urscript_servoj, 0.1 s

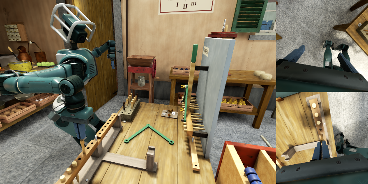R joints 88 134 -85 108 -87 93 -88, 108 -615 204, 0 0 -100, -88 47 0, 4. L joints 93 74 -66 133 110 -109 63, 298 280 294, 0 0 -100, 0 -100 0, 110. Torso joints 350. Base. Camera 223 -1120 571, 21 91 -37, 97 -23 -1
servoj([1.5373, 2.3437, -1.4769, 1.8811, -1.5253, 1.6297, -1.5375]) # right
rq_move(245) # right
servoj([1.6313, 1.2886, -1.1552, 2.3228, 1.9232, -1.8995, 1.0987]) # left
rq_move(0) # left
set_torso([0.350])
set_base([0.000, 0.000, 0.0000])

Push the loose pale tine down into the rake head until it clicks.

servoj([1.5380, 2.3439, -1.4804, 1.8815, -1.5268, 1.6270, -1.5375]) # right
rq_move(255) # right
set_base([0.000, 0.000, 0.0003])
